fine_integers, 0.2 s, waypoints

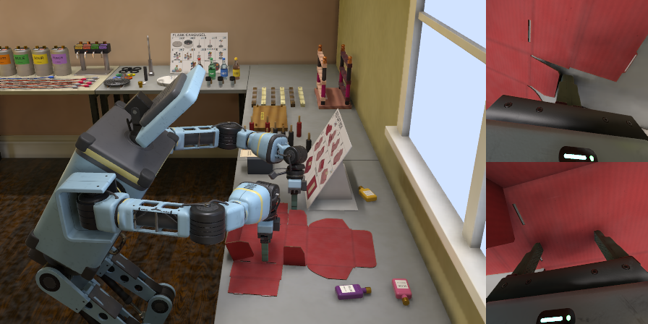R 542 -25 15, 0 0 -100, -1 100 0, 99. L 624 237 14, 1 -31 -95, -1 95 -31, 0. Base. Camera 674 -1495 1010, -12 90 -42, 99 13 -2
54205,-2463,1482,-175,31368,-10,9939,62389,23749,1436,-179,30956,-4957,0,0,0,0

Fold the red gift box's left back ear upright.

54104,-2419,213,-192,31440,-113,10026,62672,22993,2229,-41,30909,-5226,0,3,-4,1
